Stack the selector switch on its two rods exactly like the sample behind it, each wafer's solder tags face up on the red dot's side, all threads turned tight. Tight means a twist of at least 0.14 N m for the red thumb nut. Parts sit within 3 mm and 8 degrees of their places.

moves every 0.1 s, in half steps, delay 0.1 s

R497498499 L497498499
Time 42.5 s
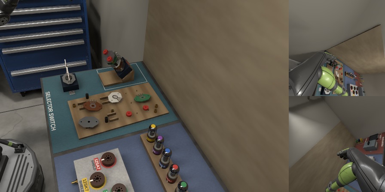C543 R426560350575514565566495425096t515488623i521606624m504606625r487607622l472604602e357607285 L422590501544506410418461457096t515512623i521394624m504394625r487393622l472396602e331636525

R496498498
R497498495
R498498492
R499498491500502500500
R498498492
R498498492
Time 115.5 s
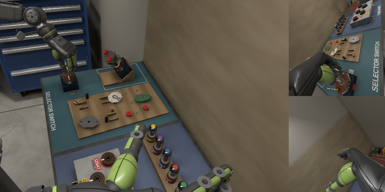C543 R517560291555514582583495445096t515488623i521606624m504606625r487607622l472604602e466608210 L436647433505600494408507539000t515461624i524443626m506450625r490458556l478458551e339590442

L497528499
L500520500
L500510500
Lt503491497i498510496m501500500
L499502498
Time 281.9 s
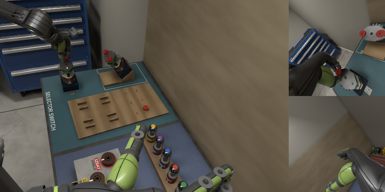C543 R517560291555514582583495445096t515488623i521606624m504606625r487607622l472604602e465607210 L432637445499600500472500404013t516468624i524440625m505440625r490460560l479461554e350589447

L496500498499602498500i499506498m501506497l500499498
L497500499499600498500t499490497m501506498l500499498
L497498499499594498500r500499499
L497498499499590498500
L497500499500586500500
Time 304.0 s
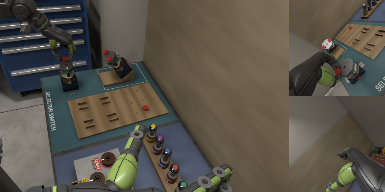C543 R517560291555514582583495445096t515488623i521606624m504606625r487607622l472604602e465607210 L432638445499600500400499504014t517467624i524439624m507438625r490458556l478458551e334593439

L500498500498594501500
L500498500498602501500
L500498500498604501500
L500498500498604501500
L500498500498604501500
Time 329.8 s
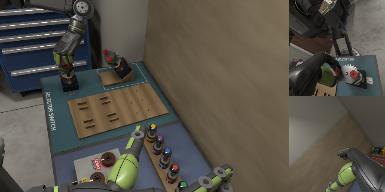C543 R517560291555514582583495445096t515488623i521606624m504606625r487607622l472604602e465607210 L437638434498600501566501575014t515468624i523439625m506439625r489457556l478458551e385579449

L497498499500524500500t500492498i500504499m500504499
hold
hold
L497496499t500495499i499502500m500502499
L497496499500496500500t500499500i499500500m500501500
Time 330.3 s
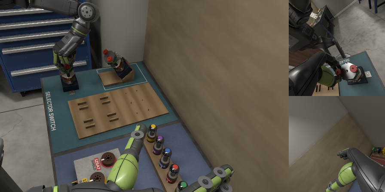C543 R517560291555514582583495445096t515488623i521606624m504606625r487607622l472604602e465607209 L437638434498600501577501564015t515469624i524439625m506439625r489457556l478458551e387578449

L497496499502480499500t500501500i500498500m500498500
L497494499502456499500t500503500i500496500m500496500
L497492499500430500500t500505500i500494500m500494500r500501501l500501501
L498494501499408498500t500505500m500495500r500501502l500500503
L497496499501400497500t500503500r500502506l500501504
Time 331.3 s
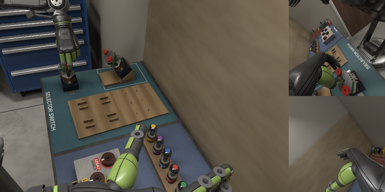C543 R517560291555514582583495445096t515488623i521606624m504606625r487607622l472604602e465607210 L436637433498600501446498584028t515475625i523432625m506432626r490460565l479461558e353588448

L498498497499398498500r500500501
L499498498499400498500
L499496498500402500500e451528476
L501498497500408500500l501500500
L501498497500410500500
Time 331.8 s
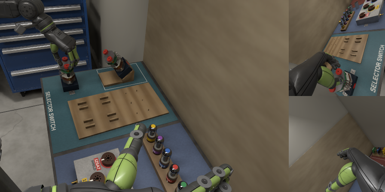C543 R517560291555514582583495445096t515488623i521606624m504606625r487607622l472604602e465607209 L436637433499600500401499510028t515475625i523432625m507432626r490460566l478461560e338595441

L502500499500410500500
L502498499502410499500
L502498499502408499500
L503498501500404500500
L501498502500402500500
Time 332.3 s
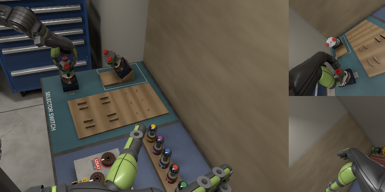C543 R517560291555514582583495445096t515488623i521606624m504606625r487607622l472604602e465607209 L437637432500600500427500432028t515475625i523432625m507432626r490460566l479461559e347590446

L501500502500398500500e617452527
Re502504503 L501502502501396502500
L501502502501402502500e619454508
L499504498501422502500
L498500501501446502500
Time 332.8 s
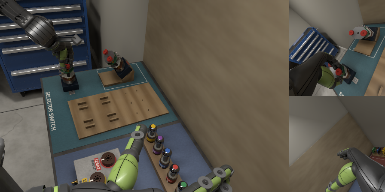C543 R517560291555514582583495445096t515488623i521606624m504606625r487607622l472604602e465607210 L437637433501600501504501400028t515475625i523432625m507432626r490460566l479461559e375580450

L497500499499472503500
hold
hold
hold
Lt500494500i500505500m500506500
hold
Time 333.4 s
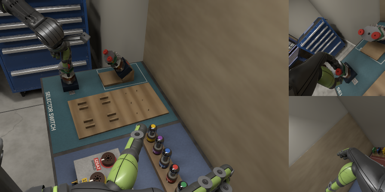C543 R517560291555514582583495445096t515488623i521606624m504606625r487607622l472604602e465607210 L437637433500600501516501401028t515475625i523432625m507432626r490460566l479461559e379579450

Lt500494500i500505500m500506500
Lt500499499i500501499m500502499
Lt501495498i500502499m499503498r500500499l500500499
Lt501489496i499505498m499505497r500500497l500500497
L497498499500506500500t501488497m499506498l501500497
L497498499500524500500t501490497i499505499r500500497
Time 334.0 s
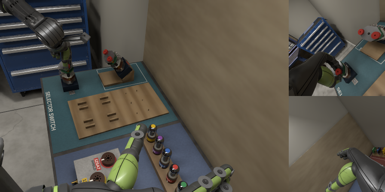C543 R517560291555514582583495445096t515488623i521606624m504606625r487607622l472604602e465607210 L437638433499600501516501401015t515468623i523438625m506438625r490460564l479461558e379579450

L498498501500548500500r500500497l501499498
L497498502499576498500t500490497l501500498
L496498500499594498500r500500497l500500498
L497498499500600500500t500489497i500505498l500500498
L497498499500602500500t500487496i500506498m501505498r500499497l500500498
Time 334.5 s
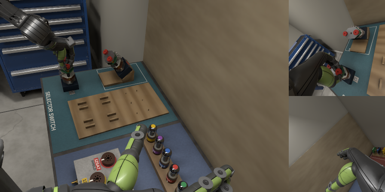C543 R517560291555514582583495445096t515488623i521606624m504606625r487607622l472604602e465607210 L437638433499600500456499410015t516468624i523438625m505439625r490460560l479461554e357587448

L497500499499600498500t500485496i499507498m500506498l500499498
L497498499499596498500t500484495i499508498m500507497r500499498
L498498501499592498500r500499498l500499499e444530473
L498500501499592498500t500486495l500499499
L500500500497590499500r500499499
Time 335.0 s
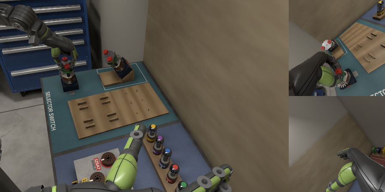C543 R517560291555514582583495445096t515488623i521606624m504606625r487607622l472604602e465607210 L437638433499600500403499478014t516467624i524438625m506438625r490458557l478459552e338595441

L500500500498588501500
L500498500498592501500
L498498501500596500500
L500500500499598498500
L500498500500600500500
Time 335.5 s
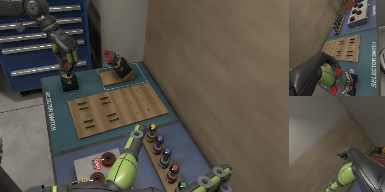C543 R517560291555514582583495445096t515488623i521606624m504606625r487607622l472604602e465607210 L436638433498600501419498558014t515467624i524438625m506438625r490458556l478459551e347590445

L500498500500604500500
L500498500500604500500t499491497i498506498m500505498r499499499l500499500e593464519
L500498500500604500500
L500498500500602500500e597468507
L499498498500602500500t500489497i499507498m500506498
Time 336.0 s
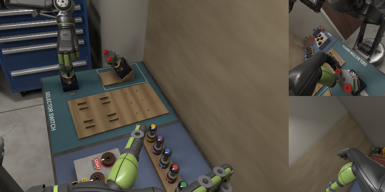C543 R517560291555514582583495445096t515488623i521606624m504606625r487607622l472604602e465607210 L436638434498600501500499600014t515467624i523438625m506438625r490457556l478458551e371582450

L499498498500602500500t500487496
L499498498500596500500t500485495i499508497m500507497e573484493
L499498498500576500500
L497498499500550500500t501484495i498509497m500508497
L497498499500524500500t501488497i499507498m500506498
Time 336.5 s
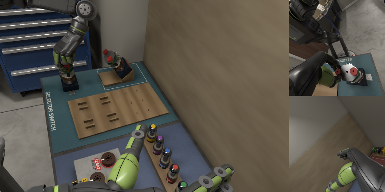C543 R517560291555514582583495445096t515488623i521606624m504606625r487607622l472604602e465607210 L437638434498600501573501568014t514468624i524439625m506438625r489457556l478458551e386579449

Lt501489497i499506498m500505498
hold
Lm500505499
Lt500493498i499503499m500503499
L499496498t500499500i500501500m500501500
L499496498500492500500t500502500i500498500m500498500
L497496499500474500500t500504500i500496500m500496500
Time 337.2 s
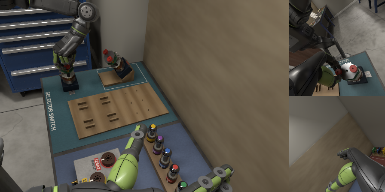C543 R517560291555514582583495445096t515488623i521606624m504606625r487607622l472604602e465607210 L437638434498600501577501564016t514469624i524438625m506438626r489457556l478458551e387579449

L498494501502448499500t500504500i500496500m500495500e470500504
L497494499502422499500i500497500m500496500r500500501
L497494499500406500500t501502500i500498500r500501502l500500503
L496496500500400500500i500498500r500502506l500501504
L496498500500398500500t501501500r500501504l501503506
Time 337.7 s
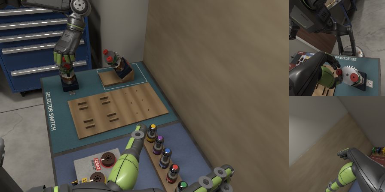C543 R517560291555514582583495445096t515488623i521606624m504606625r487607622l472604602e465607210 L437637434498600501524499597026t514473624i524434625m506432626r490458558l478458553e372582450

L496498498500396500500r501503504l501502503
L499498498502396499500r501502503
L498498497502398499500t500501500r500501503l500500502
L498498497499400498500
L498498497499398498500e424536471
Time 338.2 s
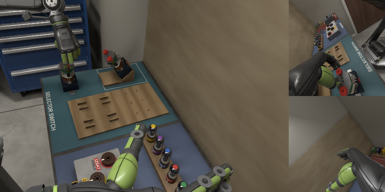C543 R517560291555514582583495445096t515488623i521606624m504606625r487607622l472604602e465607210 L436637433498600501435498576027t515474624i524432625m506432626r490461564l478460558e348590446

L499498498500398500500r500499501l501500501
L499496498500404500500r500499501e459526478
L501496497500410500500r500499501
L501498497502410499500r500500501l500501501
L499500498500410500500
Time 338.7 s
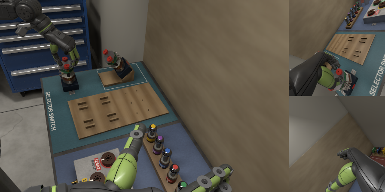C543 R517560291555514582583495445096t515488623i521606624m504606625r487607622l472604602e465607210 L437637433499600500400499497028t515475624i524432625m506432626r490460566l479460559e338595441

L502498499500408500500
L503498501500406500500
L503498501502404499500
L503500501502400499500
L503500501501396502500e626448527
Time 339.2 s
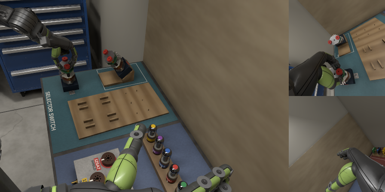C543 R517560291555514582583495445096t515488623i521606624m504606625r487607622l472604602e465607210 L437637433500600500437500422028t515475624i524432625m506432626r490460566l478461560e354587448

L501502502501396502500
L501500502501408502500
L499504498501428502500e582478500
L497502499501452502500
hold
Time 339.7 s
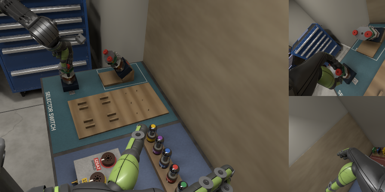C543 R517560291555514582583495445096t515488623i521606624m504606625r487607622l472604602e465607210 L437637433500600501511501401028t515475624i524432625m506432626r490460566l478461560e379579450

hold
hold
hold
Lt500496500i500503500m500506499
hold
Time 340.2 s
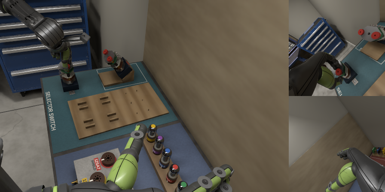C543 R517560291555514582583495445096t515488623i521606624m504606625r487607622l472604602e465607210 L437638433500600501516501401026t515474624i524433625m506434625r490460566l478461560e379579450

Lt500496500i500503500m500505500
Lt500496500i500503500m500503500
Li500503500m500499500
Lt500497500i500503500
Lt500496499i499500500m500503499r500500499l500500499
